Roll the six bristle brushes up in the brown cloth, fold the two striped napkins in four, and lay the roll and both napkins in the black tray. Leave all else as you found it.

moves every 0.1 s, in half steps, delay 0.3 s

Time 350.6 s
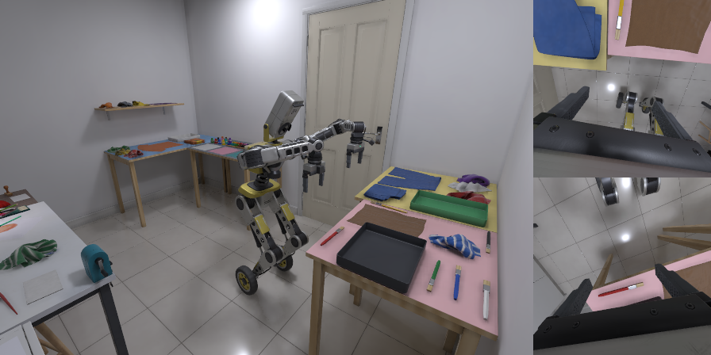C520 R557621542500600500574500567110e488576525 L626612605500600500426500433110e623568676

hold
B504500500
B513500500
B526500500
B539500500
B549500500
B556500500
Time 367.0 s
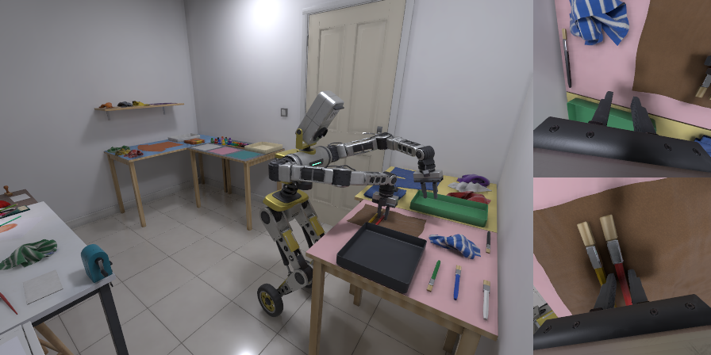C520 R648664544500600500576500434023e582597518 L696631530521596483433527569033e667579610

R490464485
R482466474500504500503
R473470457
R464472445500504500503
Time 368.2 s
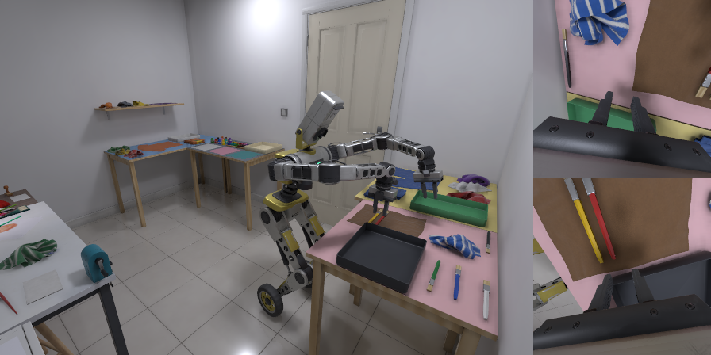C520 R629645515500600500571500430034e561584492 L696631530521596483433527569033e667579610

R457494430e446492470
R455494429499502502500
R453494428499504502500
R454494426
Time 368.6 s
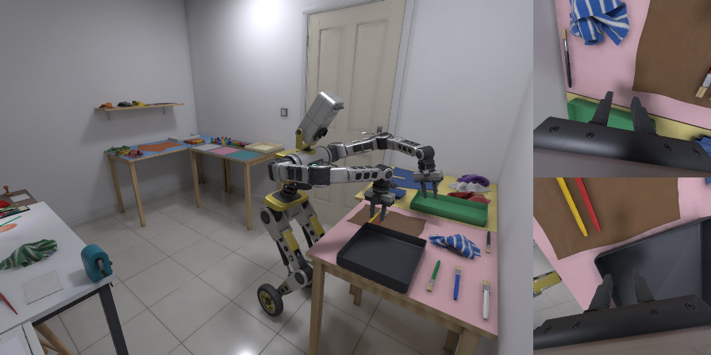C520 R619643499500600500569500428034e549583484 L696631530521596483433527569033e667578610

R454496423500502500500
R452496422500504500500
R449498419
R454500423500502500500
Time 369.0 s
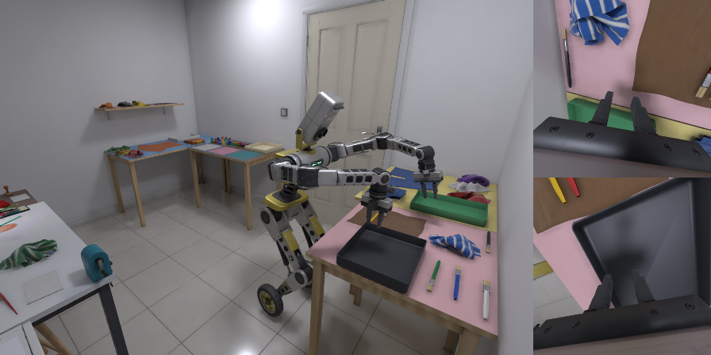C520 R609642483500600500568500426034e537584478 L696631530521596483433527569033e667578610

R471500454
hold
L500500500
hold
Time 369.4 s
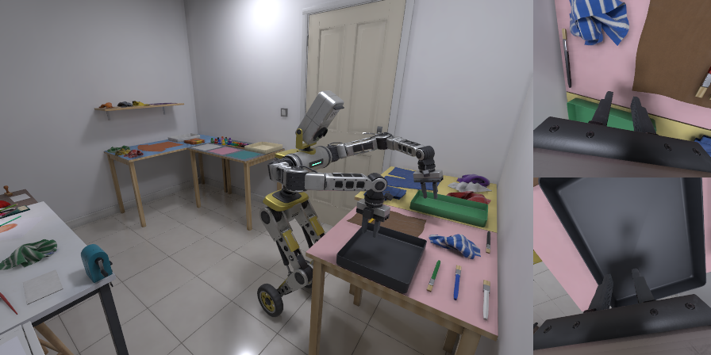C520 R600641468500600500566500425034e528585476 L696631530521596483433527569033e667578610

hold
hold
hold
hold
hold
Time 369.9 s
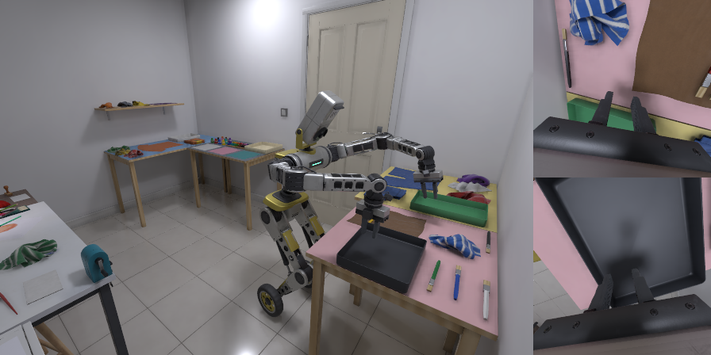C520 R600641468500600500566500425034e528585476 L696631530521596483433527569033e667578610

B504500502
B514500507
B525500512
L504504497500500500500 B528500513
R500502500 B519500509
hold
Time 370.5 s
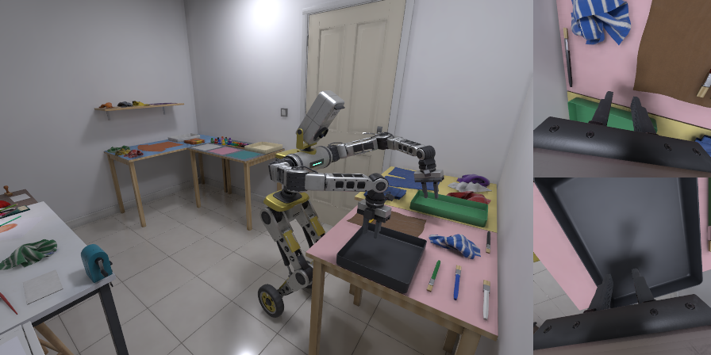C520 R604641466500600500567500426034e534585471 L699631529521596483432527568033e671578608

L496496503 B500500500
B500500500
B502500501
B503500502
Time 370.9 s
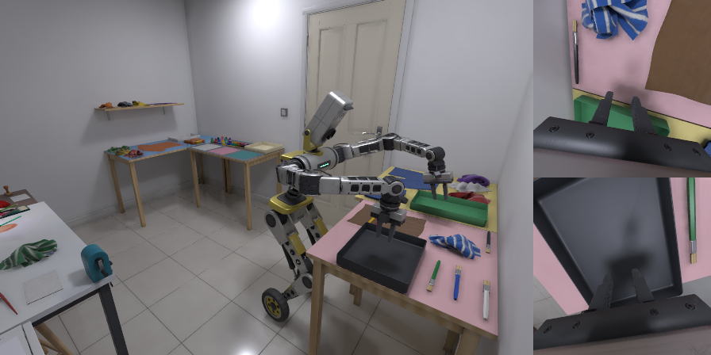C520 R612641462500600500569500428034e540585467 L705631528522596483431527567033e674579606

B505500503
B506500503
B506500503
B507500503
